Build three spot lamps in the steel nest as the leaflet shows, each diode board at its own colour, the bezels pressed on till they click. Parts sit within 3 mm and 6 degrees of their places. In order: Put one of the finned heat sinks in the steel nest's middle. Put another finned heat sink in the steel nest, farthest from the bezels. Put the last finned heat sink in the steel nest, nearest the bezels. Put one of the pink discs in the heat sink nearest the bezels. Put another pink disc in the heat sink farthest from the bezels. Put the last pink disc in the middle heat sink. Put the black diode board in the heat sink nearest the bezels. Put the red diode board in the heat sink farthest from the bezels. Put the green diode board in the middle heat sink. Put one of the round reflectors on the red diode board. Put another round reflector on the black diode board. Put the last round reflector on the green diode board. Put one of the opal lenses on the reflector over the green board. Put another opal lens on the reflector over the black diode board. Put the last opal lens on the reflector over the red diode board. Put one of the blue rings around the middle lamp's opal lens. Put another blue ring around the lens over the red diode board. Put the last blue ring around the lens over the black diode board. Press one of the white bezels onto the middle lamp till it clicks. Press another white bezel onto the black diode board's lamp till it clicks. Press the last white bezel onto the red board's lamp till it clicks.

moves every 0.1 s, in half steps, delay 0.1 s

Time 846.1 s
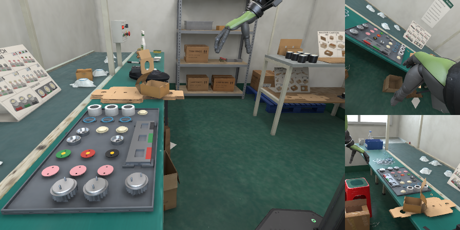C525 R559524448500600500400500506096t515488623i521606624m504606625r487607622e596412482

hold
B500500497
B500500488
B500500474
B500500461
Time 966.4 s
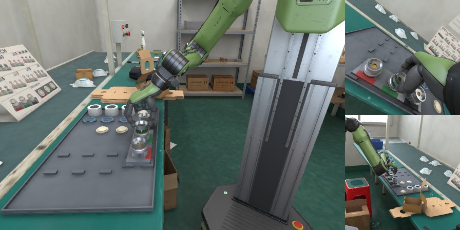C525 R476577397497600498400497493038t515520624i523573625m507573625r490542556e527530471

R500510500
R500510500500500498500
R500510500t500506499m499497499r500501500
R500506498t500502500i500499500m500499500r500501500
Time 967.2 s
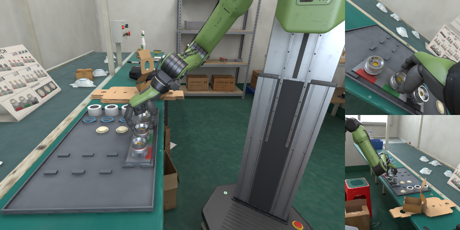C525 R476580397498600498400498493042t515518624i524575625m507574625r490542556e528531470

Rt500497500m500504500r500499502
Ri500502500m500502500r500499505
Rr500499505
Rr500499506
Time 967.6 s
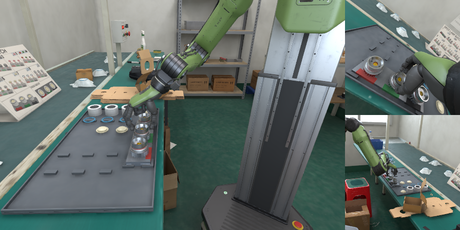C525 R476580397498600498400498493049t515515624i524579625m507579625r490541559e528531470

Rr500499505
Rr500500504
hold
R500498502500502500500r500500501
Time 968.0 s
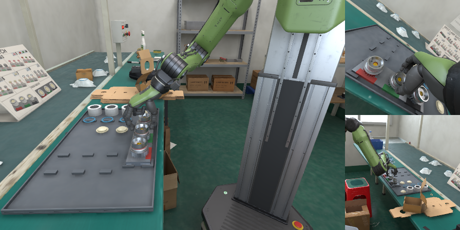C525 R476580397498600498400498493049t515514624i524579625m507579625r490540565e528531470

R499484510500510500500
R499466516500520502500
R497458522502526502500
R497458522502526504500
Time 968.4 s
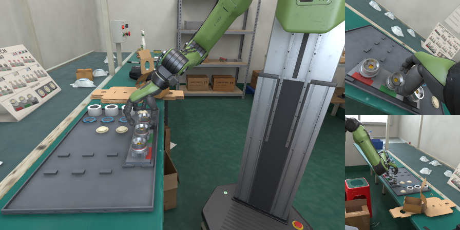C525 R475574400497600498400497505049t515514624i524579625m507579625r490540566e525529471

R499472512502516502500
R500490504
hold
hold
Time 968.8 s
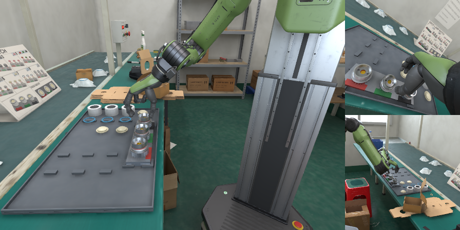C525 R475570402496600499401496512049t515514624i524579625m507579625r490540566e523528471

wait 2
Rt500497501i499504501m499496498
Rt500489501i497513501m498480488
Rt500480500i494521500m499467468
Rt500478498i494521498m500472459
Rt500484498i494513497m501485467
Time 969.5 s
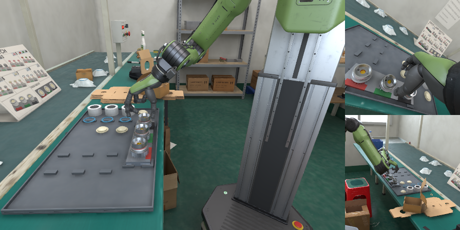C525 R475570402496600499401496512059t515500625i519597626m505551603r490540566e523528471

Ri497505498m501497481
Rm501499492
Rm500500496
R498500502500502500500t500503501i500496501m500500498
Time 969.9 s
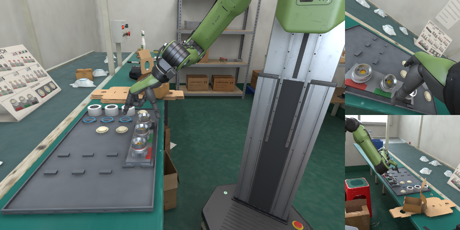C525 R475570402496600499401496512070t515488623i515604624m506543576r490540566e523528471

R490500505500508500500t500512501i500488501
R481502511500514502500t501515500i500488500
R475502515502518502500
R473504518502522502500t500509494i500491489
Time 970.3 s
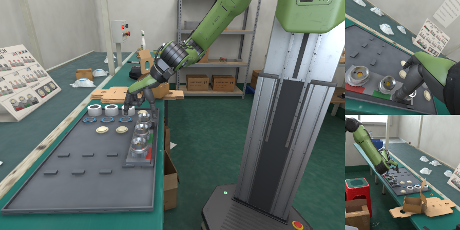C525 R472571403495600500402495519050t515501624i515591626m506543574r490540566e522528470

R473504516502522502500t500510488i500489483
R475506517502522502500t501513489i500491492
R475506519502520502500t500516496i501488499m500500498r500500498
R473508518502520502500t500502494i500500496m500500499r500500501
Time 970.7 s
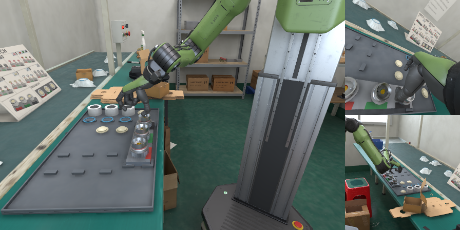C525 R467572407495600501406494534031t516515613i515579613m506543574r490540566e520528467

R473510518502522500500t498498495m500500501r500500501
R473512516502522500500t500495495m500500501
R473514516500522500500i500502499
R473518518500520500500t501499499
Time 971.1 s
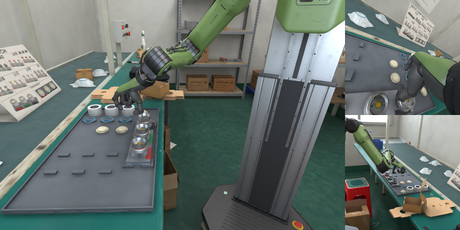C525 R461575410495600504413494548030t515516608i516579608m506543574r490540566e518528464

R473528518500520500500
R473536518498520500500
R479542515498516498500
R485544511496512498500
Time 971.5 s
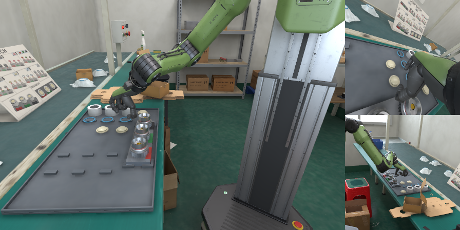C525 R455581414496600503421495561031t516515608i516579608m506543574r490540566e517530460

R492538506496506498500
R496530504498502498500
R500516502
hold
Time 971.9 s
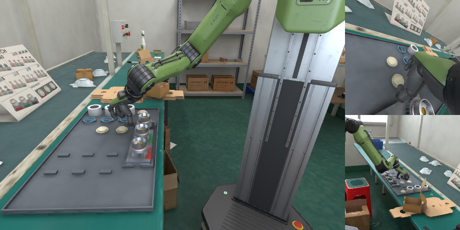C525 R454589415498600502423498564031t516515608i516579608m506543574r490540566e518531458

hold
R500498500
R500500500500500500500
R500512500498500500500
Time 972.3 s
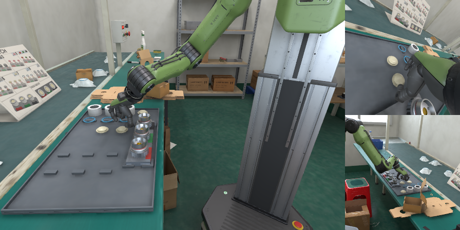C525 R454589415498600501423498564031t516515608i516579608m506543574r490540566e518531458

R498522500498500498500
R498526500498500498500
R500522498498500498500t500503499i500496499
R500516500t501504499i501495499
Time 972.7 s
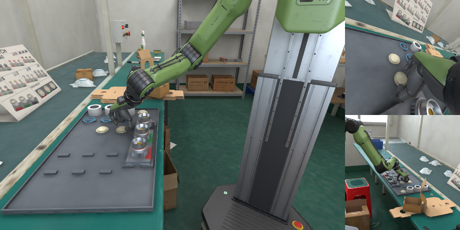C525 R454594415500600500423500564030t516516607i516578608m506543574r490540566e519533457

R500508500498500500500
Rt501505500i501495500
Rt500504500i500495500
R500500500t499500500i500495500
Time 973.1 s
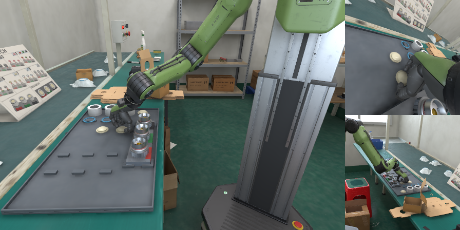C525 R454595415500600499423501564023t517520607i517572608m506543574r490540566e520533457

Rt499498499i500495500
Rt500500499i500499500
Rt500503499i500497499m500500498r500500498
R502484498502500500500m500500497r500500497
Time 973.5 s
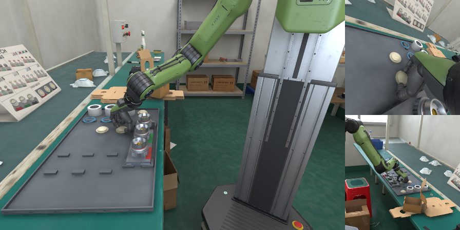C525 R454595415500600499423501564021t516520606i517569607m506544574r490540566e520533457

R504456496504498504500t500504499i500497499m500500497r500500497
R511432489506490506500t501505499i501496499m500500497r500500497
R517438487506484504500t501505499i501496499m500500497r500500497
R513466491t501503501i500497501m500500504r500500503
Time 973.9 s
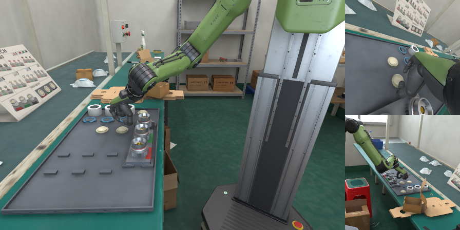C525 R456584414497600502419496559013t517526605i518564606m506544570r490540562e518530460

Rt501503502i500497502
Rt501503501i500497501m500500504
Rt500504500i500496500
Rt500504500i501495500
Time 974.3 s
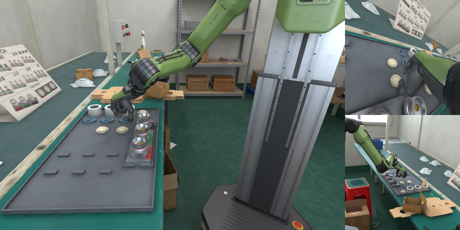C525 R456583413497600503419496558007t518529606i518561608m506543574r490540566e518530460

Rt500504500
Rt500503500i500495500
R500500500t500503500i500495500
Rt500503500i500495500
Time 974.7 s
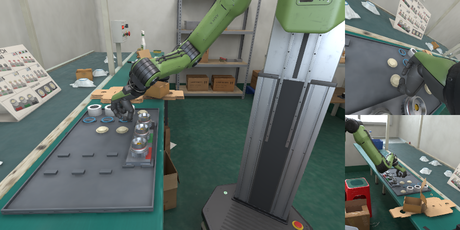C525 R456583413497600503419496558001t517534607i519556608m506543574r490540566e518530460

Rt500503500i501495500
Rt500503500
R500500500t500499500i499507500
R498510504498510498500t500490500i498517500
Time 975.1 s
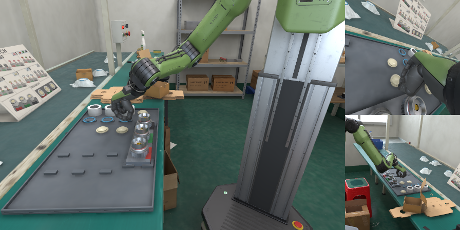C525 R456583413497600503419496558000t518537607i519553608m506543574r490540566e518530460

R494524506498520498500t499482501i497523500
R492530506496524498500t497482502i497520500
R492528508498524498500t498487502
R496518506498516498500t499494500
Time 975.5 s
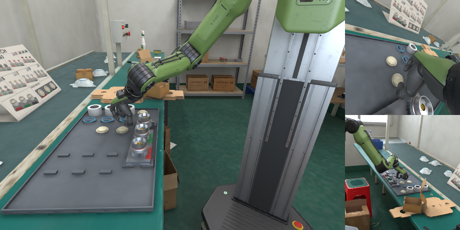C525 R455588414499600501429499570028t515517609i516578608m506543574r490540566e518532456

R500506502
hold
hold
hold
hold
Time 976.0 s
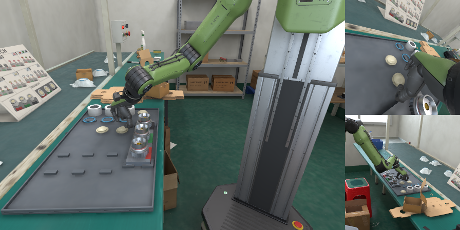C525 R455589415499600501431499572031t516515608i516579608m506543574r490540566e518532455

hold
hold
R500500502
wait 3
R498510500
R498522500498500498500
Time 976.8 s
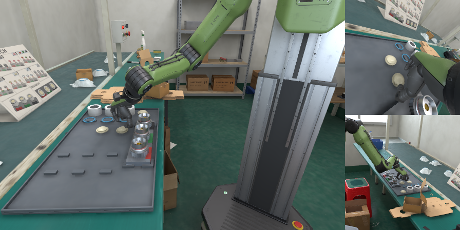C525 R454590415499600501431499572031t516515608i516579608m506543574r490540566e518532455

R500526498496500498500
R500524498t501503499i501496500
R500516500t501504499i501495500
R500508500
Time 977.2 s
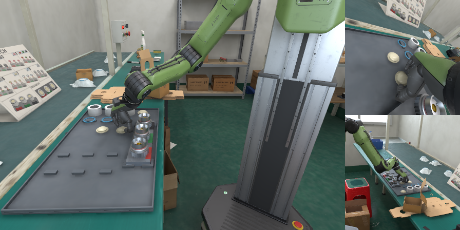C525 R454595415501600499431501572027t516517607i516576608m506543574r490540566e519533453

R500504500500500500500t501505499i501494499
Ri500494500
Rt500501500i500499500
Rt499501499i500497498
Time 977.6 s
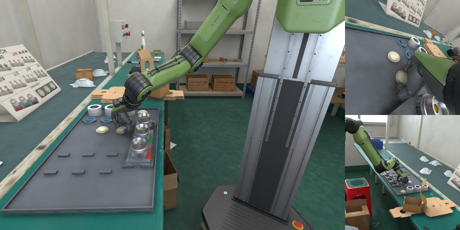C525 R454595415501600498431502572024t517519607i516573609m506543574r490540566e519533453

R502496500t500504499i501495498m500500497r500500497
R504472498502498502500t500506498i501493497
R506444494504494504500i501493498m500500497r500500497
R515426487506484504500m500500497r500500497
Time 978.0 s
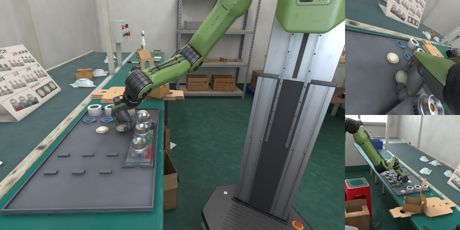C525 R455589414499600500429499571024t516519607i516573608m506543571r490540563e518532455

R523424481506476504500m500500497r500500497
R530442476504470502500m500500497r500500497
R530460474502466500500
R530476474502464498500m500500497r500501497
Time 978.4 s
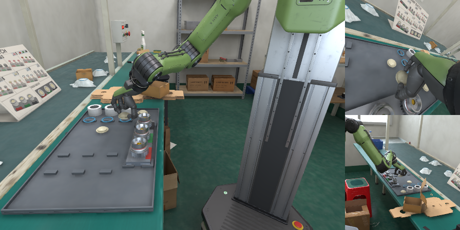C525 R460577410497600503416496554024t516519607i516573608m506543568r490540559e518530461

R530484474500466498500
R532492472500466498500
R532496472498466498500m500501497r500501499
R530500472498466498500
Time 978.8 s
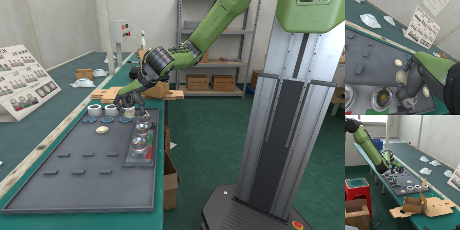C525 R466574405497600502406497534024t516519607i516573608m506543565r490541557e520530464

R532502474500466498500
R532506474500464498500m500501499r499501499
R530512474498466498500
R525520477498470498500
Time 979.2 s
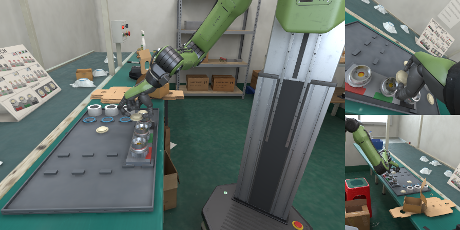C525 R473575399498600501400498506025t516519607i516573608m506545563r489543556e524531467

R521524481498476498500
R515518489498486498500
hold
hold
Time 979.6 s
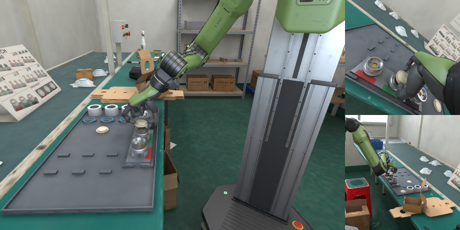C525 R476579397499600500400499495025t516519607i516573608m506545563r489543556e527532468

hold
R500504498
R500508498500500498500
R500510500
R500510500t500505499i501494499
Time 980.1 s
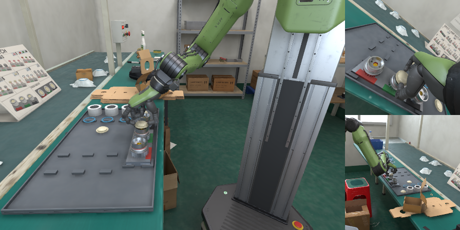C525 R476580396500600500400500495025t516519607i516573608m506545563r489543556e528532468

Rt500502500i500498500
Rt500499500i500501500
Rt499498500i499503499
Rt499496501i500504499
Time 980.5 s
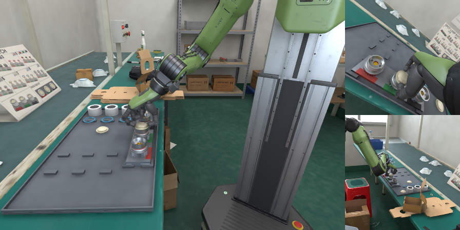C525 R476581396500600500400500495026t516518607i516574608m506545563r489543556e528533468

Ri499505501m500499504r500499504
Rt500497501m500498507r501498506
Rm500498508r501497507
Rm500500507r500499505
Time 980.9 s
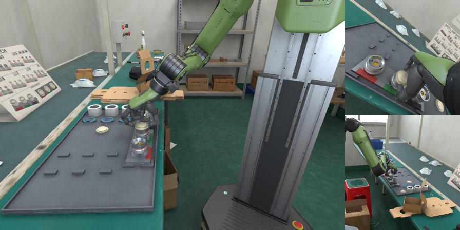C525 R476581396500600500400500495031t516515608i516579609m506543569r490541562e528533468

Rr500500504
Rm500500503
Rr500500502
Rm500500501
R500496502500502500500
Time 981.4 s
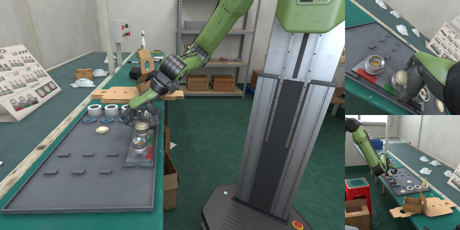C525 R476581396500600500400500495032t516514608i516579609m506543574r490540566e528533468

R495480510500508502500
R489466521502516506500
R482466535502524506500
R480478541502530506500
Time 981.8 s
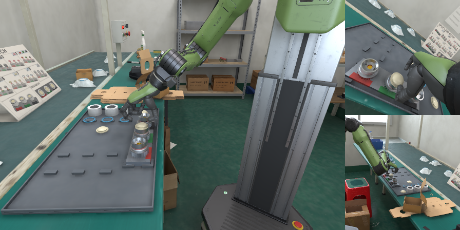C525 R473575401497600501400497505032t516514608i516579609m506544574r490540566e524529470

R478498541502530504500
R480512535500526502500
R489514521500516500500
hold
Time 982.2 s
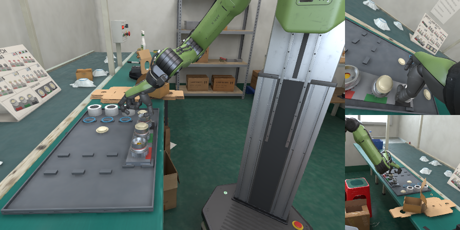C525 R470576408496600501403496523032t516514608i516579609m506544574r490540566e522527472

hold
hold
B500500495
B500500482
B500500463
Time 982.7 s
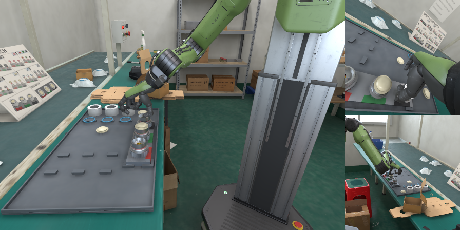C525 R469576410496600502403496525032t516514608i516579609m506544574r490540566e523527473

R500500502 B500500448
R500500504 B500500440
B500500441
B500500450
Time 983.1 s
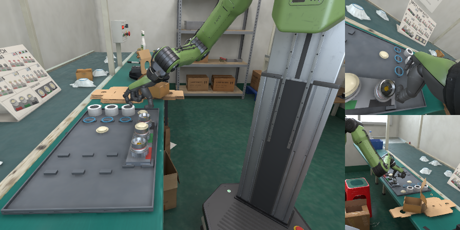C525 R469577434496600502409495541032t516514608i516579609m506544574r490540566e533527486

B500500466
R500498498 B500500484
R500498496
hold
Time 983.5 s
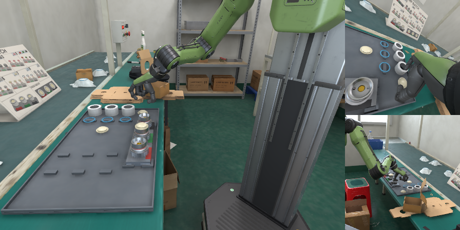C525 R470576442496600502412496546032t516514608i516579609m506544574r490540566e537527491

hold
hold
hold
R497516516500514500500t500501499i500500499
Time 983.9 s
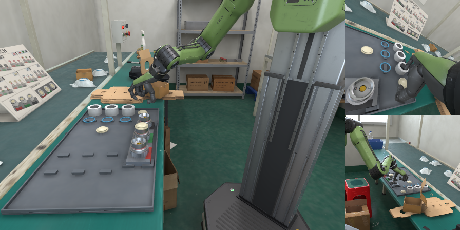C525 R470576442496600503411496546032t516514608i516579609m506544574r490540566e537527491

R494532534498528498500
R493542542498536498500
R493542544498538500500
R493540542500536500500
